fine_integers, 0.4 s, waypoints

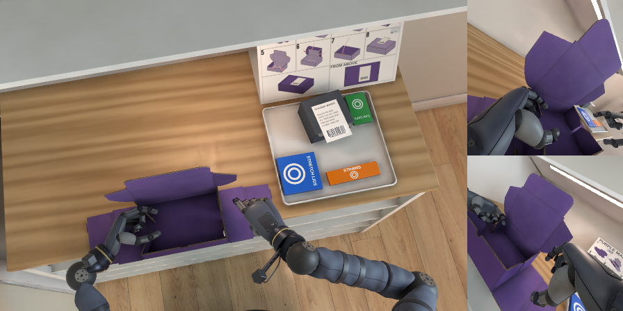R 491 -58 893, 37 21 -91, 84 34 42, 46, tips 15 5 124, 15 88 125, 6 43 74, -10 40 66, -21 39 60. L 535 176 859, -5 -97 -22, -100 5 1, 28, tips 21 -16 124, 18 -76 125, 7 -43 72, -10 -41 65, -22 -39 58. Base. Camera 253 39 2115, 31 -9 -95, -25 -97 1
49097,-5839,89258,16035,24026,5731,4622,1546,467,12445,1483,8846,12549,629,4332,7391,-976,3996,6592,-2126,3937,5982,53531,17649,85942,13314,-13905,10525,2845,2150,-1609,12420,1794,-7594,12539,672,-4314,7203,-1002,-4079,6486,-2153,-3945,5818,0,0,0

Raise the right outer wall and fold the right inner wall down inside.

46903,-10471,86551,16881,20922,7948,4666,1583,400,12436,1475,8936,12490,622,4343,7303,-986,3981,6509,-2106,3939,5994,53639,17587,84678,13256,-13768,10485,2656,1521,-1744,12402,1507,-7561,12514,666,-4362,7195,-1009,-4076,6408,-2082,-3953,5754,3,1,1
